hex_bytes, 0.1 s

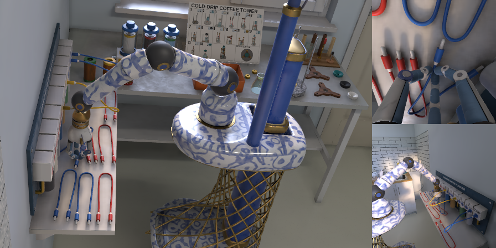R -230 1237 1399, -5 100 2, -97 -6 22, 3, tips 0 -12 147, 8 5 146, -5 6 145. Base. Camera 1253, 9 59 80, 99 -14 0

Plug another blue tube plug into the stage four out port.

800800800800800800DBE8008008008008008007E6801800800800800
